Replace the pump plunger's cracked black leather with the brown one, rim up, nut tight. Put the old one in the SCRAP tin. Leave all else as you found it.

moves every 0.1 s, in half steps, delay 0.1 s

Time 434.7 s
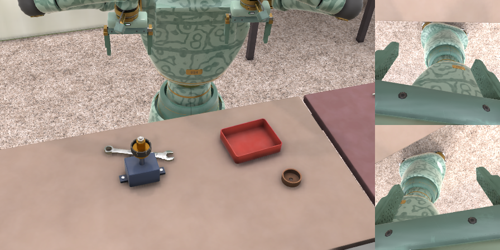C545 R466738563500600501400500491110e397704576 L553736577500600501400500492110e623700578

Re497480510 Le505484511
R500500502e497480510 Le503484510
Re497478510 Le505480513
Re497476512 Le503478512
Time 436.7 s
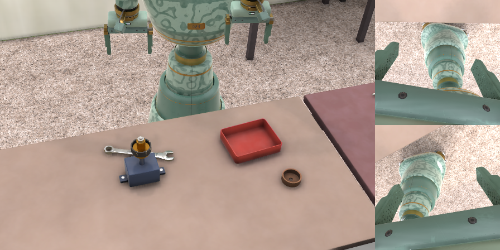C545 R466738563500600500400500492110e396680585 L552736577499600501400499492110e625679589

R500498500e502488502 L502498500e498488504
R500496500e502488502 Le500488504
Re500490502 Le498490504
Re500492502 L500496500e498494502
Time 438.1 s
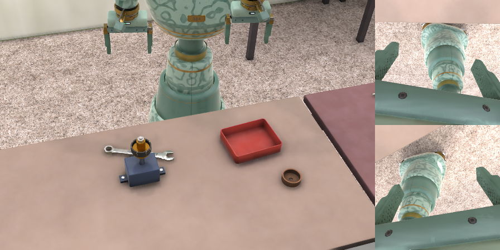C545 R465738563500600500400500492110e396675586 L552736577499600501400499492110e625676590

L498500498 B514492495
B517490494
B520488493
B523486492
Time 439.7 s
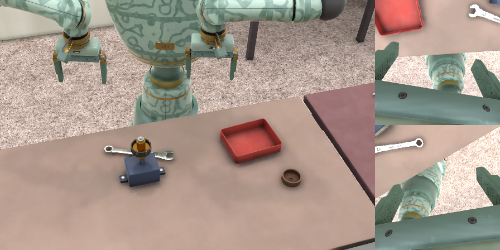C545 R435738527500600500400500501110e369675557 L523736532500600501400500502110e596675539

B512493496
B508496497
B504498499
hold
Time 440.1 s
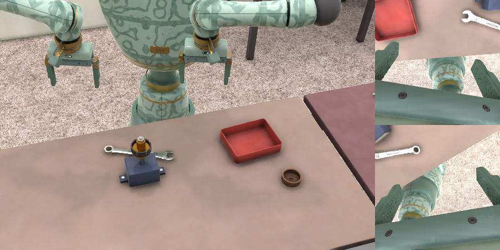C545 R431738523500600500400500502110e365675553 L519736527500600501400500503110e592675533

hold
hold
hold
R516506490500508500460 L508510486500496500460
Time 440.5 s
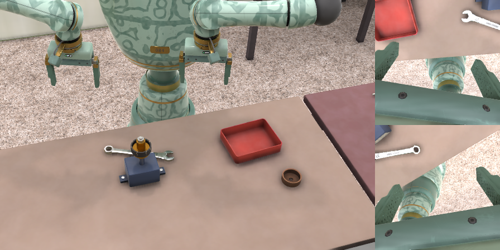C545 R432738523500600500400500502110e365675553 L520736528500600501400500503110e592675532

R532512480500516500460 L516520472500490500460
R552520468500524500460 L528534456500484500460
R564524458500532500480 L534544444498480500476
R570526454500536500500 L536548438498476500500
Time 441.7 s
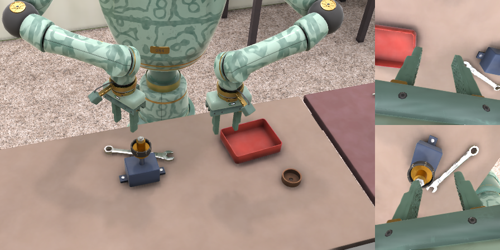C545 R470754499499600501423499564050e402689528 L535757501500600500404500470046e597685537

R536514476498518498500
R518506488498508498500
hold
hold
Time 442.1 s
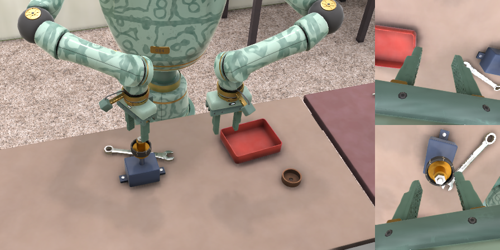C545 R477756495500600500431500572050e411692526 L535756501500600500404500471046e597685537

hold
hold
R500500502500546500488e500518506
R500500502500594500500
R500500502500610500500
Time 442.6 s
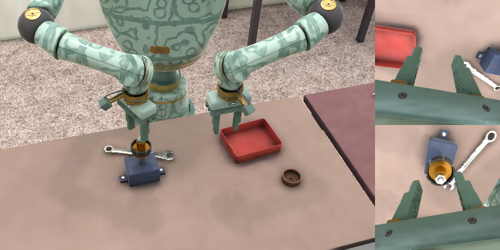C545 R477756495500600500441500581050e411693527 L535756501500600500404500471046e597685537

R500500502500612500500
R500502502500612500500e500514504
R500502504500612500500e500504500
R500500504498612500500e500500500
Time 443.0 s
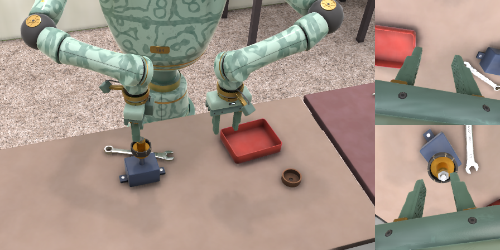C545 R477756495500600500509499600038e412698528 L535756501500600500404500471046e597685537

R500498502498612500500e500502500
R500500502500612500500e500502500
R500500502500612500500e500498500
R500500502500612500500
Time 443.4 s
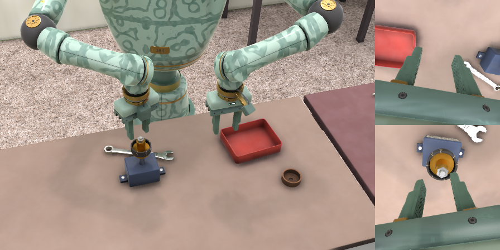C545 R477757496500600500585500552038e411698528 L535756501500600500404500471046e597685537

R500500504500612500500e500504502
R500502504500612500500e498498498
R500500502498612500500e498494498
R500500502498612500500e498500500
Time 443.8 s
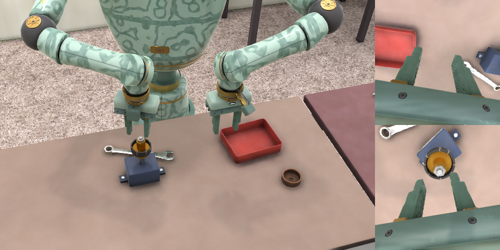C545 R477757496500600500596500472038e411699528 L535756501500600500404500471046e597685537

R500498502500612500500e500500500
R500500504500610498500e500498500
R502500502500606498500
R500508502500574500500e502510504
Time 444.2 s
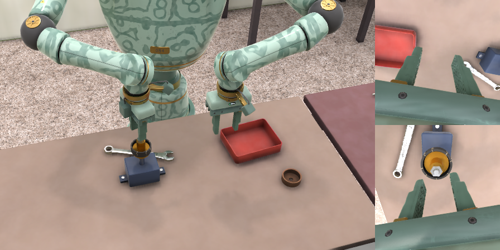C545 R477757496500600500544500410038e411698528 L535756501500600500404500471046e597685537

R500516502500540500500e502508500
R500524502500528500500e502504500
R500530500500530500500
R500530500500532500500
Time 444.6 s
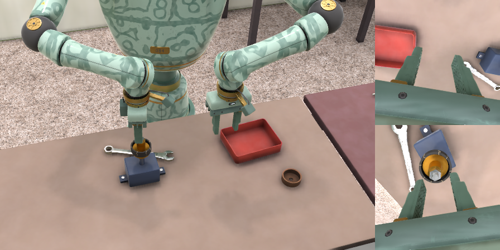C545 R477760497500600500504500400038e412700529 L535756501500600500404500471046e597685537

R500526502500532500500e502508502
R498518502500526500500
R498510500500518500500
hold
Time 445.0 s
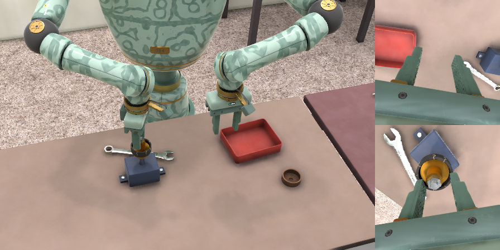C545 R477766497500600500482500402038e412703529 L535756501500600500404500471046e597685537

hold
R500498500498500500500
hold
hold
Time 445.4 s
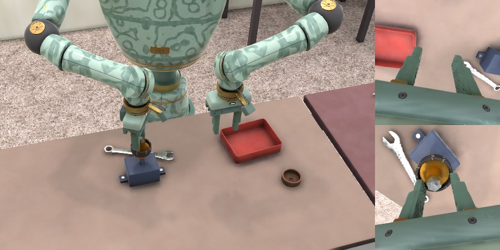C545 R477767497500600500478500402038e412703530 L535756501500600500404500471046e597685537

R504494502
R506490504
R506488504
R506490504
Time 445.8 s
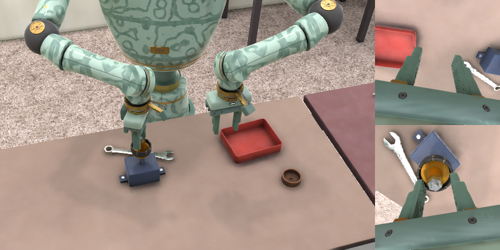C545 R478766497500600500478500402038e413703530 L535756501500600500404500471046e597685537

hold
hold
R500498502500500500492
hold
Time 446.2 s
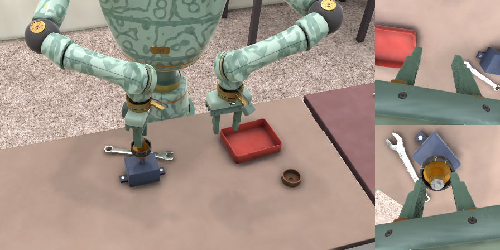C545 R479764497500600500478500402038e413702529 L535756501500600500404500471046e597685537

hold
hold
R500500500500500500470
hold
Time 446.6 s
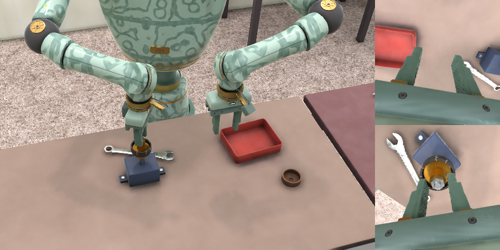C545 R479764497500600500478500402030e413702529 L535756501500600500404500471046e597685537

hold
hold
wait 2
R500500500500488500500
R500500500500474500500
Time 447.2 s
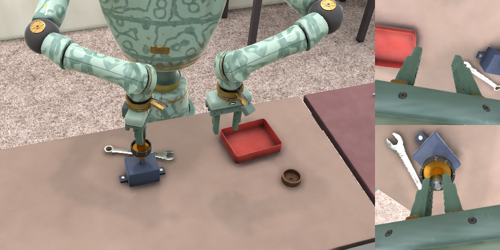C545 R479764497500600500479500402016e413702529 L535756501500600500404500471046e597685537

R500500500500456500500
R500500500500440500500
R500500500502418500500
R500500500502398500500
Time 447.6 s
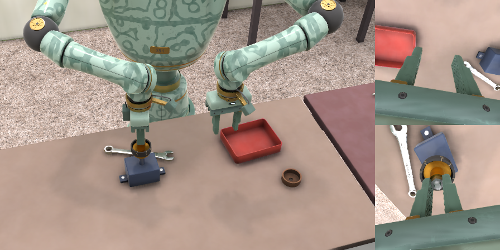C545 R479764497500600500516500401016e413700528 L535756501500600500404500471046e597685537

R500500500500390500500
R500500502500388500500
R500500502500388500500
R500500502500390500500
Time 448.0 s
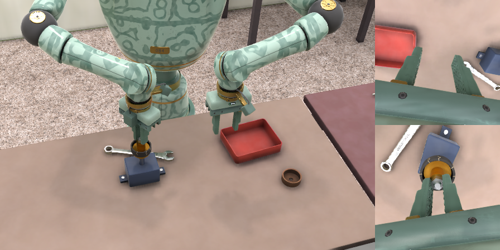C545 R479764497500600500577500436016e413694526 L535756501500600500404500471046e597685537

R500500502500388500500
R500500502500388500500
R500500502500388500500
R500500502500388500500
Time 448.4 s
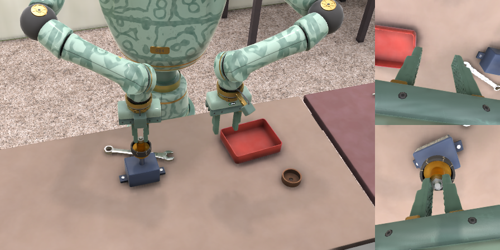C545 R479764497500600500597500524016e414689525 L535756501500600500404500471046e597685537

R500500502500388500500
R500500502500390500500
R500500502500388500500
R500500502500386500500
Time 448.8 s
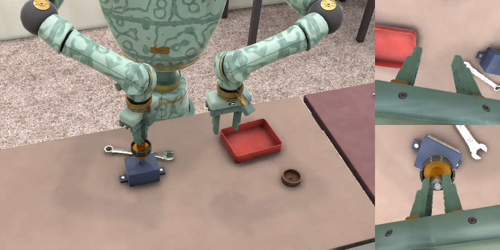C545 R479764497500600500548500588016e415684524 L535756501500600500404500471046e597685537

R500500502500388500500
R500500502500388500500
R500500502500390500500
R500500502500388500500
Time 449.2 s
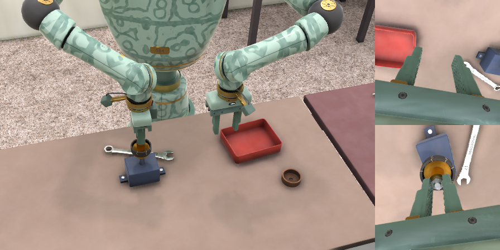C545 R479764497500600500468500595016e417679523 L535756501500600500404500471046e597685537

R500500502500386500500
R500500504500388500500
R500500504500388500500
R500500504500388500500
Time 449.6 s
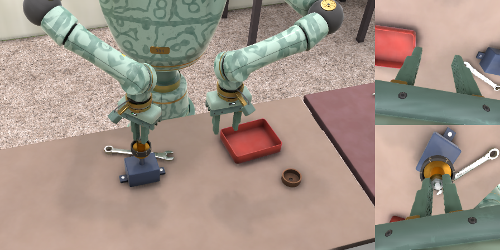C545 R479764497500600500408500539016e419676523 L535756501500600500404500471046e597685537

R500500504500392500500
R500500504502402500500
R500500504502438500500
hold
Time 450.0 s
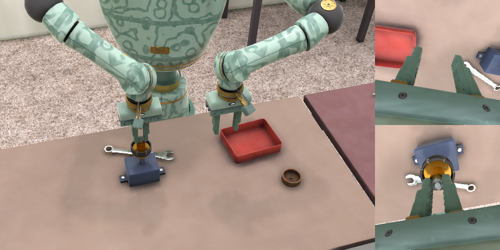C545 R479764497500600500406500467016e420673522 L535756501500600500404500471046e597685537

R500500504500496500500
hold
hold
R500500504500502500511
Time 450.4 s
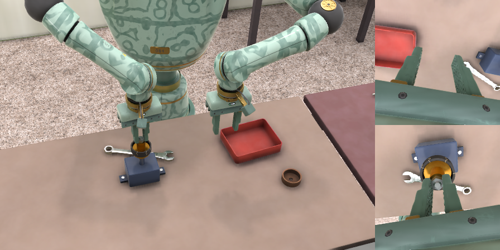C545 R479764497500600500407500462016e420673522 L535756501500600500404500471046e597685537

hold
hold
hold
R500500498500508500500
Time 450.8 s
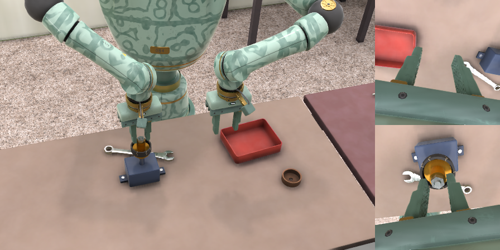C545 R479764497500600500407500463027e420673522 L535756501500600500404500471046e597685537

R500500500500546500500
R500498502500588500500e490514502
R500498502500608500500
R500500500500612500500
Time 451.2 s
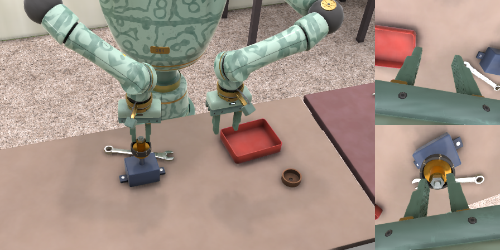C545 R479764497500600500400500505027e419675523 L535756501500600500404500471046e597685537

R500500500500612500500
R500498500500612500500
R498500500500614500500
R500500500500612500500
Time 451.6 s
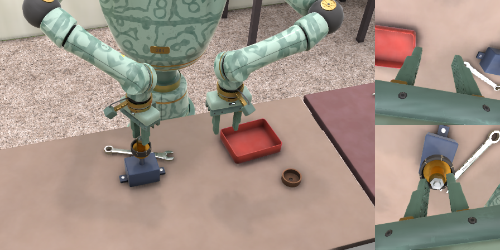C545 R479764497500600500437500578027e418678523 L535756501500600500404500471046e597685537

R500498500500610500500
R500498500500612500500
R500500502500612502500
R500500500500610502500
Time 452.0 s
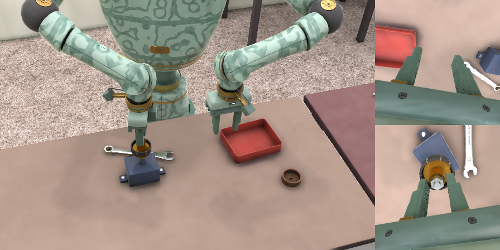C545 R479764497500600501515499599027e416681523 L535756501500600500404500471046e597685537

R500500500498612500500
R500500500498612500500
R500500502500610500500
R500498500500612500500
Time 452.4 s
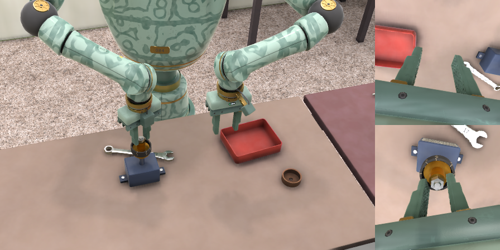C545 R479764497500600500577500564027e415685524 L535756501500600500404500471046e597685537

R500498500500612500500
R500500502500612500500
R500500502500612500500
R500498500500612500500
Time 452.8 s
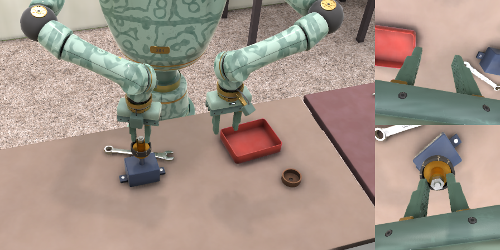C545 R479764497501600500597500476027e414689525 L535756501500600500404500471046e597685537

R500500500500612502500e496532510
R500500500500612502500
R500500500498612500500
R500498500498608500500
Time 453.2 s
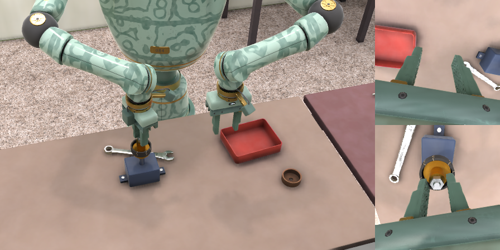C545 R479764497500600500547500412027e413696527 L535756501500600500404500471046e597685537

R500500502500592500500
R500500502500572500500
R500498500500538500500
R500500502500512500500
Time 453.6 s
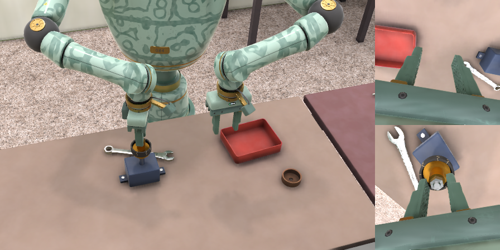C545 R479764497500600500488500401027e413701529 L535756501500600500404500471046e597685537

hold
R500498500500500500473
hold
hold
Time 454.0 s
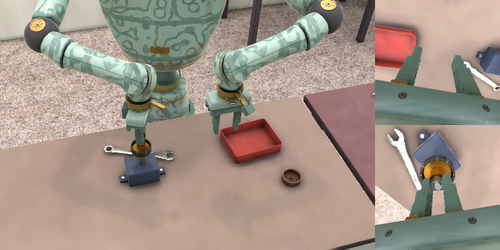C545 R479764497500600500485500401017e413701529 L535756501500600500404500471046e597685537

hold
R500498500498492500500
R500498500500452500500
R500498500500412500500
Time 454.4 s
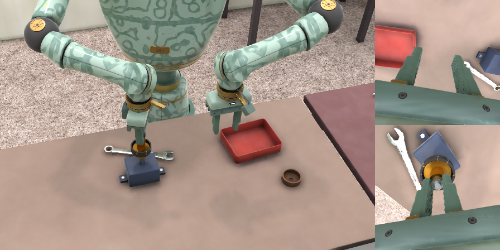C545 R479764497500600500492500400016e413701529 L535756501500600500404500471046e597685537

R500498500500392500500
R500498500500388500500
R500498500500388500500
R500498500500388500500
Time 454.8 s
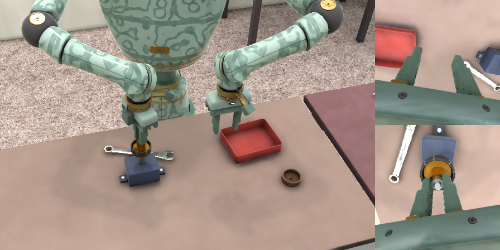C545 R479764497500600500565500424016e413695527 L535756501500600500404500471046e597685537

R500498500500388500500
R500498500500388500500
R500498500500388500500
R500500500500388500500
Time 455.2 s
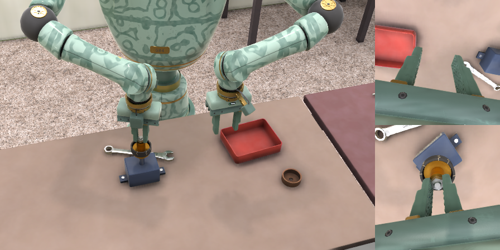C545 R479764497500600500600500497016e414690525 L535756501500600500404500471046e597685537

R500500500500388500500
R500500500500388500500
R500500500500388500500
R500500502500388500500
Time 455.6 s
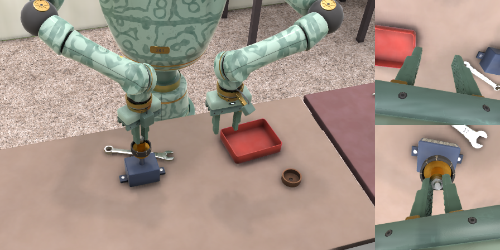C545 R479764497500600500569500572016e415685524 L535756501500600500404500471046e597685537

R500500502500390500500
R500500502500388500500
R500500502500388500500
R500500502500388500500
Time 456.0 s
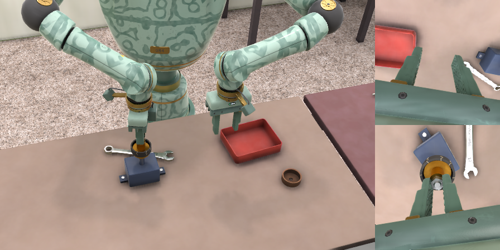C545 R479764497500600500493500600016e417680523 L535756501500600500404500471046e597685537

R500500502500390500500
R500500502502388500500
R500500502502388500500
R500500502500388500500
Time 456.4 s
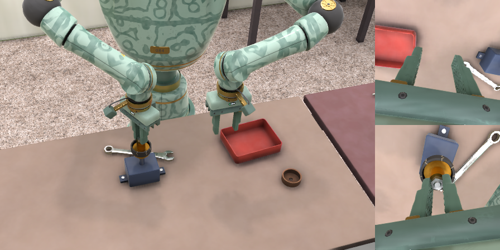C545 R479764497500600500422500562016e418677523 L535756501500600500404500471046e597685537

R500500502500388500500
R500500502500390500500
R500500502500408500500
R500500502500430500500
